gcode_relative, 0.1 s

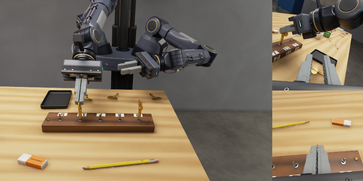R 820 -67 89, 81 7 -58, 9 -100 0, 1. L 630 38 121, 45 -89 -9, -84 -46 28, 19. Camera 1334 72 356, -91 2 -41, 0 100 7

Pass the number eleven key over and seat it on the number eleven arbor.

T1 G91 G1 X0.0 Y0.0 Z0.0 A0.0 B0.0 C0.0 S14.1
